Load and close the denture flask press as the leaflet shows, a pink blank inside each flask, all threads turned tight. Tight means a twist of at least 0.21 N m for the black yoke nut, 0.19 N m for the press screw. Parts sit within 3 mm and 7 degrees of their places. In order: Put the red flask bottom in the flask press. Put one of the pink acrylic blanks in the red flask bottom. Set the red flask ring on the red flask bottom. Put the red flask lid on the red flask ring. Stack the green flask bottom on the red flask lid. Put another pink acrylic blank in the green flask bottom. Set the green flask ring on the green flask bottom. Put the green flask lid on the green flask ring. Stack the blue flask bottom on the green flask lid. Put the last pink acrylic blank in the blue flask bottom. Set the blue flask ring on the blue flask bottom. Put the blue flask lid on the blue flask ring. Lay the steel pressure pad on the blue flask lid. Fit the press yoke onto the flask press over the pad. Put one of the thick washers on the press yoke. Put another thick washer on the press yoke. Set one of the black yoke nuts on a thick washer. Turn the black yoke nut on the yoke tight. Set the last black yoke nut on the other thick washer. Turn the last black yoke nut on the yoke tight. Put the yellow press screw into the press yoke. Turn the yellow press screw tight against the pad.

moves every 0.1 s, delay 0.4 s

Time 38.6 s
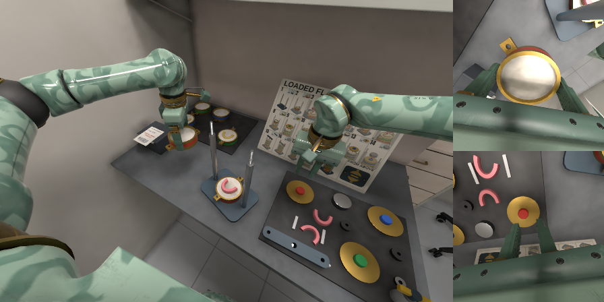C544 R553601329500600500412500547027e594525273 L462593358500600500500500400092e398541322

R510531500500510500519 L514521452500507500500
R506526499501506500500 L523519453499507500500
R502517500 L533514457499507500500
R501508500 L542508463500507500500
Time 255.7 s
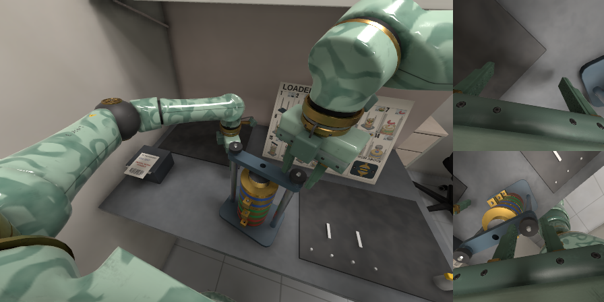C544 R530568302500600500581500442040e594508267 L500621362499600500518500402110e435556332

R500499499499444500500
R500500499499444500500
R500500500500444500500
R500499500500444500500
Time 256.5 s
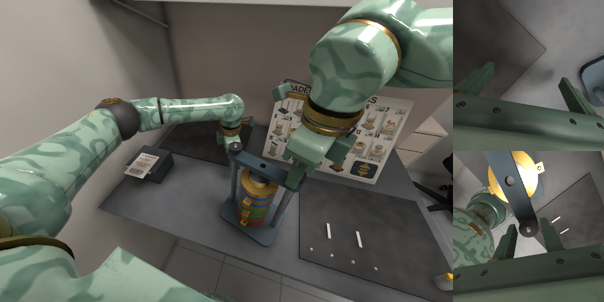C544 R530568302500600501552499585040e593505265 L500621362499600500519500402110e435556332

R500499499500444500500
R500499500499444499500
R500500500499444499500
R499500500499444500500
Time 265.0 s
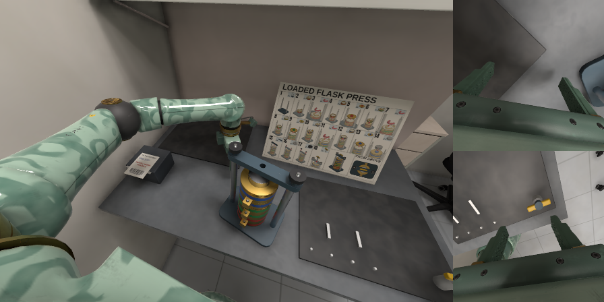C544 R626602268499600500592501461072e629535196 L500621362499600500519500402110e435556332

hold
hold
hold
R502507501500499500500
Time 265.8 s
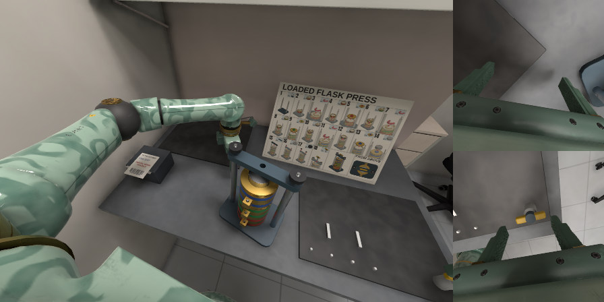C544 R629613268500600500595500469072e629537197 L500621362499600500519500402110e435556332

R499508499
R500504500
hold
hold
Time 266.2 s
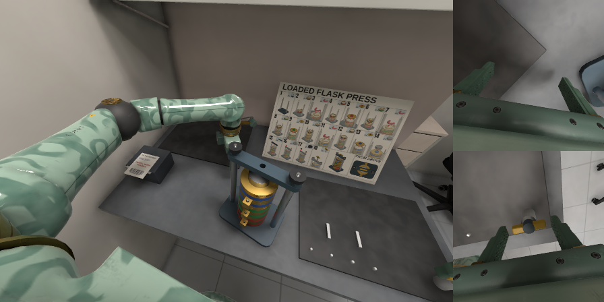C544 R629620268500600500595500470072e629538200 L500621362499600500518500402110e435556332

R500499500501500500460
R500499500501500500460
R500499499500500500460
R499500499500500500490
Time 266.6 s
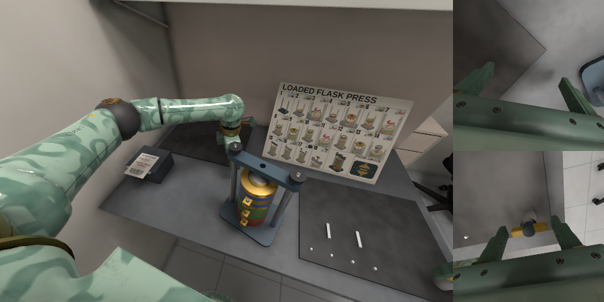C544 R629621268500600500595500470072e629538200 L500621362499600500518500402110e435556332

R499499500500500500490
R499499500500500500490
hold
hold
hold
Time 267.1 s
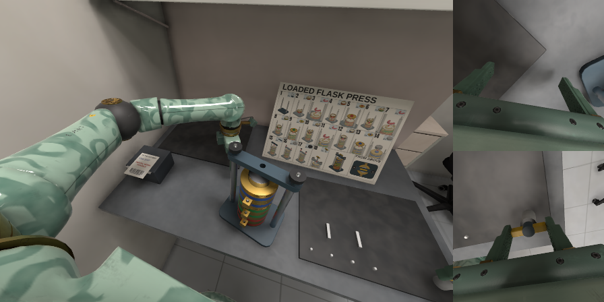C544 R629621268500600500595500470055e629538200 L500621362499600500519500402110e435556332

hold
R500485500
R500469500500499500500
R498456499500498500500
R496449499500497500500
R491449498499491500500
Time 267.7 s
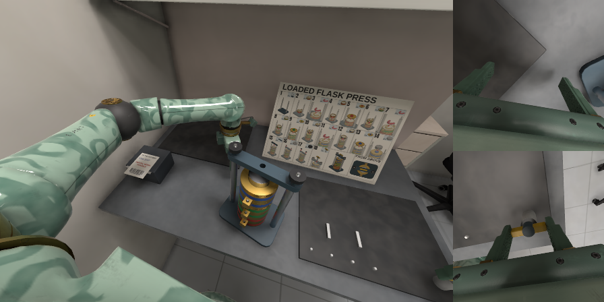C544 R629619268500600500595500470055e629538199 L500621362499600500518500402110e435556332

R486452496499485500500
R483456495499482500500
R482459495500481500500
R481460495500481500500
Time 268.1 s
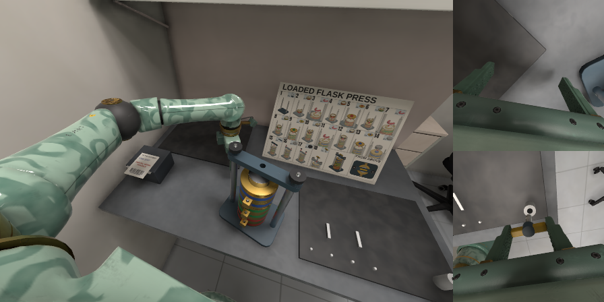C544 R628599267500600501597500476055e628536194 L500621362499600500519500402110e435556332

R481460494499481500500
R480461495499481500500
R480463497499481501500
R479464500499480501500
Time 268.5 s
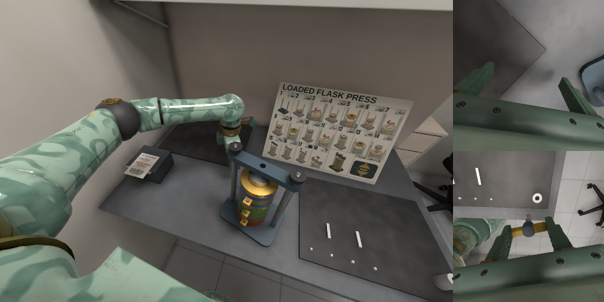C544 R620581265500600501600500503055e628533192 L500621362499600500519500402110e435556332

R478466502500481500500
R476468504500481500500
R476471506500481500500
R475473509500481500500e496475518
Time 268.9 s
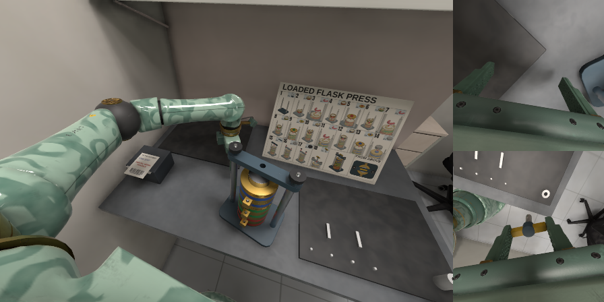C544 R612565264500600500595500531055e628528195 L500621362499600500518500402110e435556332

R473475511500481500500
R472477514500481500500
R471480516500481501500
R470482519500482501500
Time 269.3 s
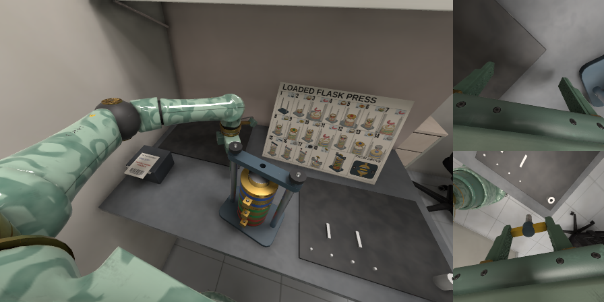C544 R601552267500600500583500556055e627519202 L500621362499600500518500402110e435556332

R469484521500482500500
R467485523500481500500
R467486524501481500500
R467487525501481501500
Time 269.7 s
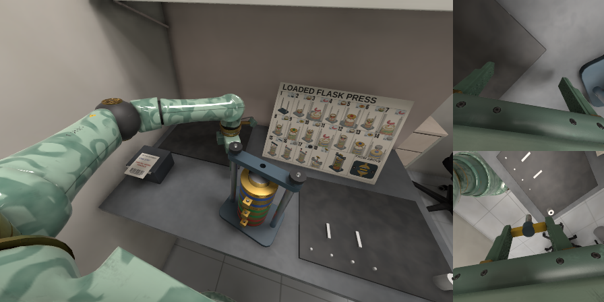C544 R589544274500600500564500577055e624510213 L500621362499600500519500402110e435556332

R467487525500481501500
R467487525500482500500
R467487525501482500500
R466486525501481500500
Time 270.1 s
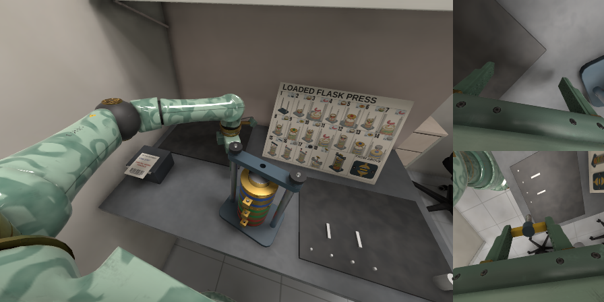C544 R575538284500600500540500592055e618502228 L500621362499600500519500402110e435556332

R467486525501481500500
R467487525500481500500
R467487525500481500500
R467487525501482500500
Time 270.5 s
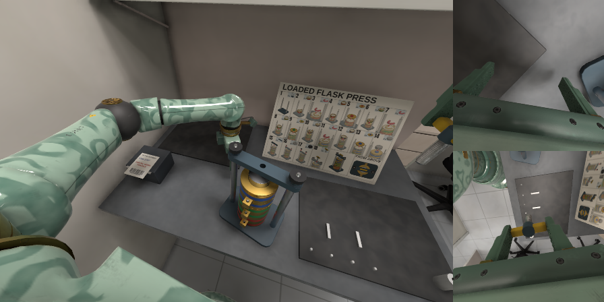C544 R560532295500600500513500599055e607495242 L500621362499600500519500402110e435556332

R467487524501482500500
R468489522501481500500
R470493521501481500500
R472499517500482500500
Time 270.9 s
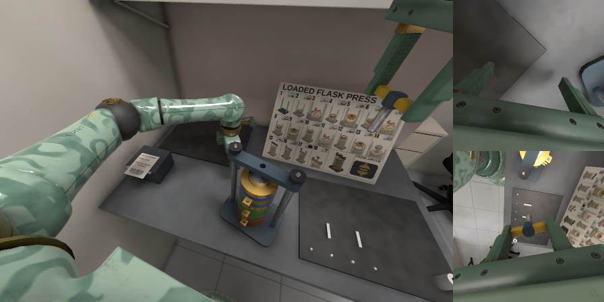C544 R546527305500600499484501599055e593490253 L500621362499600500519500402110e435556332

R474506512500482500500
R475515506501481501500
R477522501500481501500
R480528496500481500500
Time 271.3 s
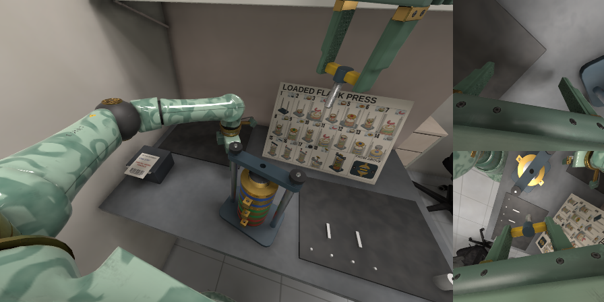C544 R532525314500600500458501591055e579488261 L500621362499600500519500402110e435556332

R481533493500481500500
R482536491500481500500
R484536491500483500500
R488532493500487501500
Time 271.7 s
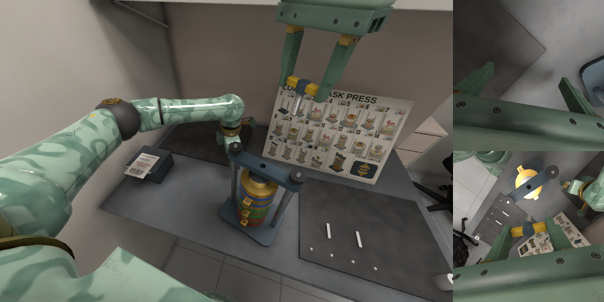C544 R522534315500600500434500575055e575492266 L500621362499600500518500402110e435556332

R493525495500492501500
R497513497
R499504499500499500500
hold
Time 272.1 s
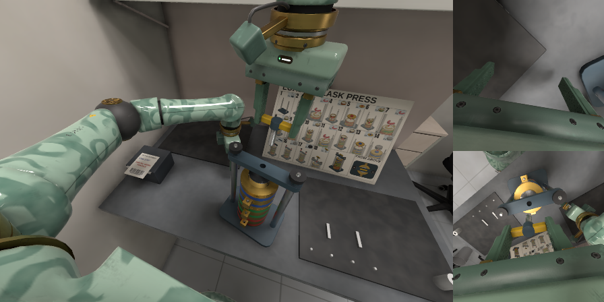C544 R516549312500600500418500557055e576499271 L500621362499600500518500402110e435556332

R500499499
R500501499
R501509499
R501517499
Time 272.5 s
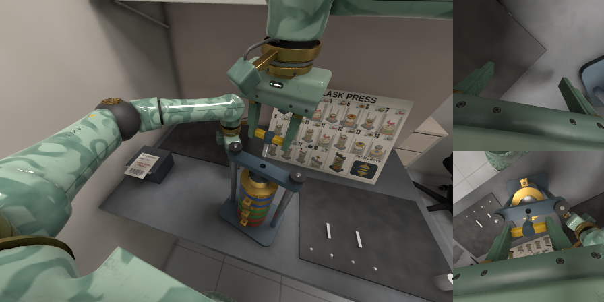C544 R515553312500600500416499554055e577501272 L500621362499600500519500402110e435556332

R501517500
R501513500500499499500
R500511499
R499510499500500500500
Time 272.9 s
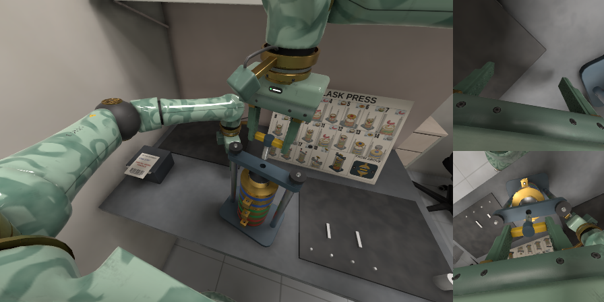C544 R515556311500600500416500554055e578503273 L500621362499600500519500402110e435556332

R500510499
R501511499
R500510499
R500508499
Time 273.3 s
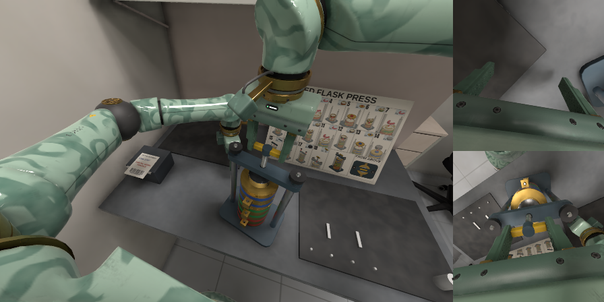C544 R515562312500600500416500554055e578506275 L500621362499600500518500402110e435556332

R500504499
hold
hold
R500503499500523500500
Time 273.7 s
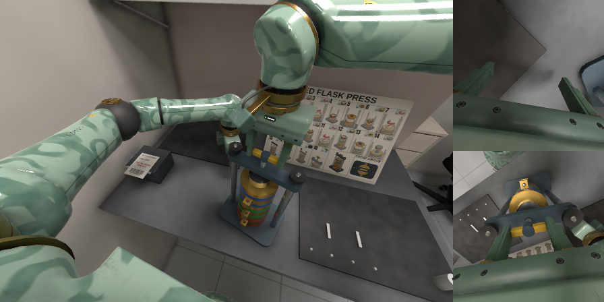C544 R515566312500600500416500554056e579508275 L500621362499600500519500402110e435556332

R500503499500546500500
R500503499501556500500
R500503498501557500500
R500503498501557500500e502509503
R500503498501556500500
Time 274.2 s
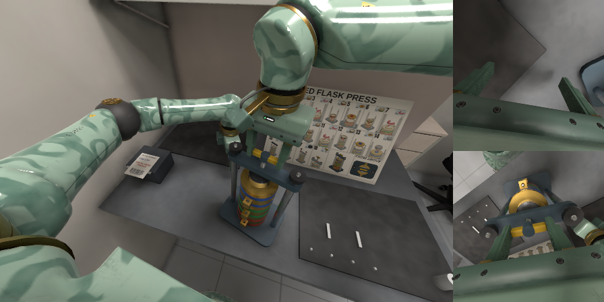C544 R515566312500600500430500571055e579509276 L500621362499600500519500402110e435556332

R500503498501557500500
R500502498501557500500
R500502498501557500500
R500502498501557500500
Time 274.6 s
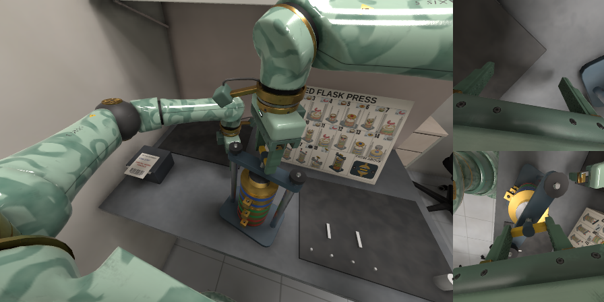C544 R515566312500600500505500600055e579511276 L500621362499600500518500402110e435556332

R500502498501557499500e500511504
R500502498501557499500
R500502497501557499500
R500502497501557499500
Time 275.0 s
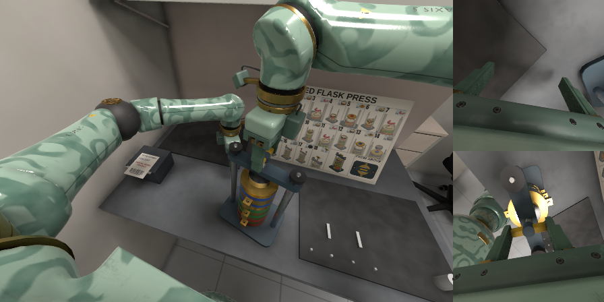C544 R515566312500600499577501564055e580514277 L500621362499600500518500402110e435556332

R499502497501557499500
R499502497501557499500
R499502497500556500500e499514504
R499502498500557500500
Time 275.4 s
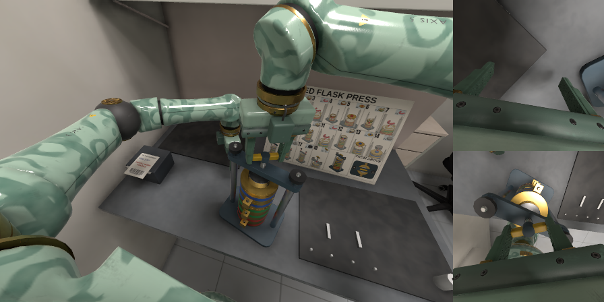C544 R515566312500600500599500487055e580518278 L500621362499600500519500402110e435556332

R499501498501557500500
R498501498501557501500
R498501498501557501500
R498501498502556500500
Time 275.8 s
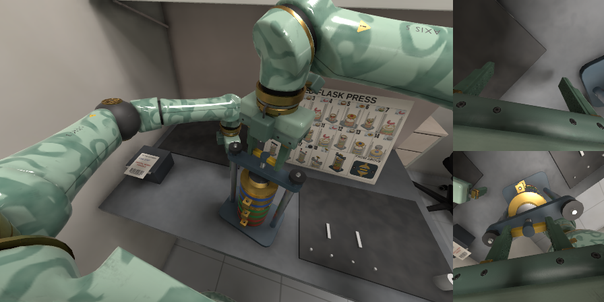C544 R516566312501600500557500418055e580522280 L500622362499600500519500402110e435556332

R498501498502557500500e499517503
R498501499502553500500
R498501499502534500500
hold
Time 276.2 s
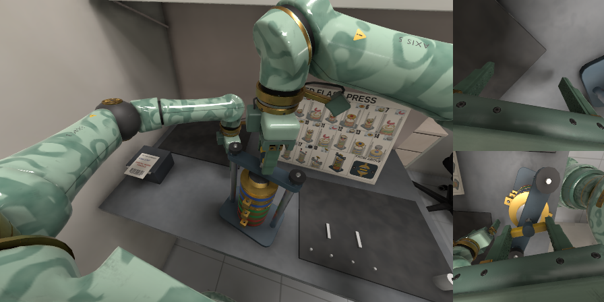C544 R516567312501600499478499402055e579527281 L500622362499600500518500402110e435556332

hold
hold
R498501499501500500512
hold
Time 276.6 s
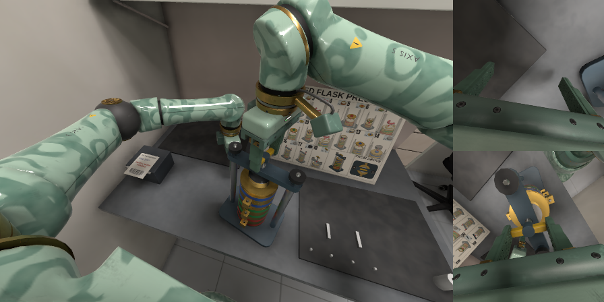C544 R515567312500600499426500433055e578531282 L500621362499600500518500402110e435556332

hold
hold
R501499499500489500500
R501499499499468500500
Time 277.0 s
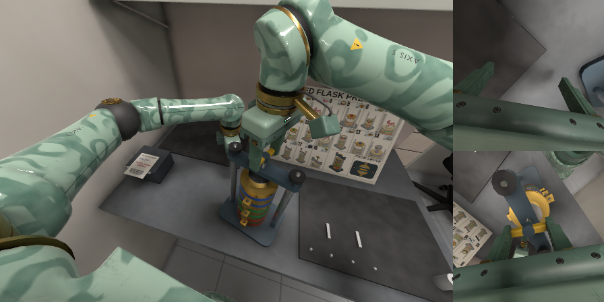C544 R515567312500600500426500433067e579531282 L500621362499600500519500402110e435556332

R500499499499452500500
R500500500499447500500
R500500499499447500500
R500499499500447500500
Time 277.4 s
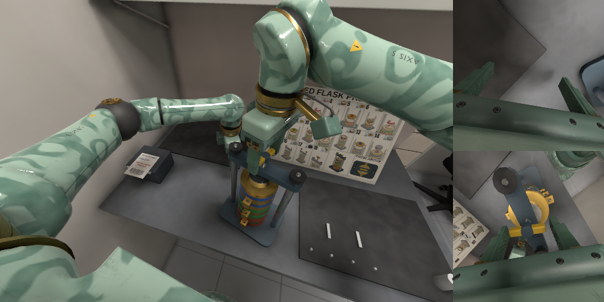C544 R515567312500600500442500419067e579530281 L500621362499600500518500402110e435556332

R500499499500447500500e501492498
R500499500499447500500
R500500500499447499500
R500500500500447500500
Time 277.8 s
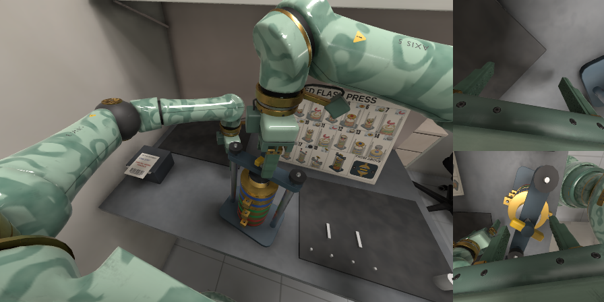C544 R515567311500600500516500401067e580524280 L500621362499600500519500402110e435556332

R500500499499447500500
R500499499499447500500
R500499499499446500500
R500499499499447500500
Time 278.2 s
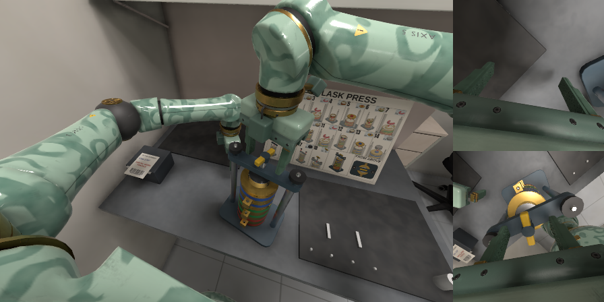C544 R515567312500600500581500442067e580520279 L500621362499600500519500402110e435556332

R500499500499447500500e501496498
R500499500500447500500
R500500500500458500500
R500500499500479500500
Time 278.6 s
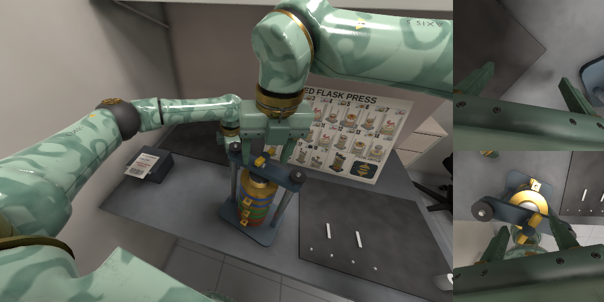C544 R515567311501600499599499516067e580516278 L500621362499600500518500402110e435556332

hold
hold
R500499500500501500481
hold
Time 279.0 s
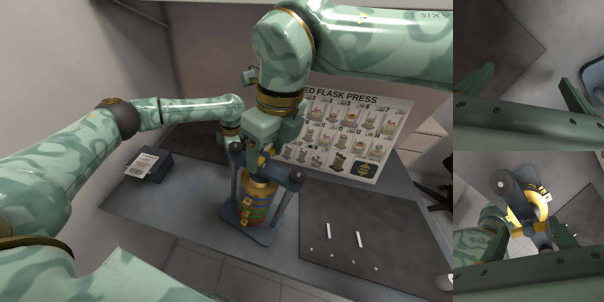C544 R515567311501600500574499567067e579514277 L500621362499600500518500402110e435556332

hold
hold
R499499498500512500500
R499499498500532500500
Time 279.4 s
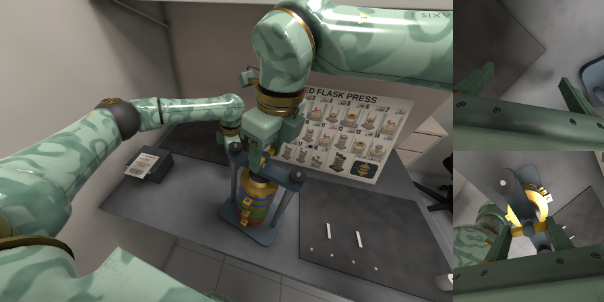C544 R515567312501600500574499567055e579514277 L500621362499600500519500402110e435556332

R499499499500548501500
R499499499501553501500
R499499499501554500500
R499499499501554500500
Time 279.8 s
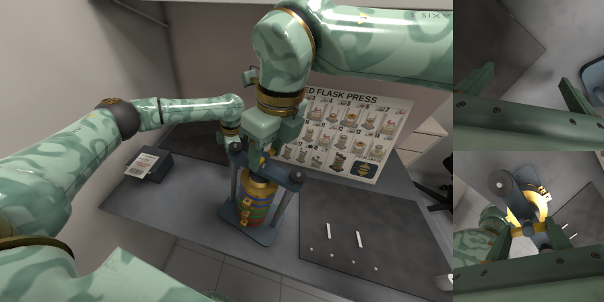C544 R515567311501600500586499551055e579514277 L500621362499600500518500402110e435556332

R499499499501554500500e501511504
R499499499501553500500
R499499499501553500500
R499499499502553500500
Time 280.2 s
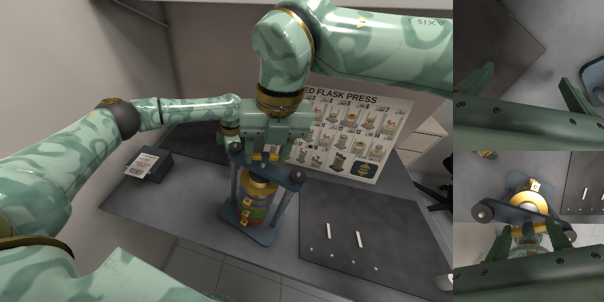C544 R515567312500600499597500475056e580517278 L500621362499600500518500402110e435556332

R499499499502553500500
R499499499502553500500
R499499498502553501500
R499499498502553501500e500517503
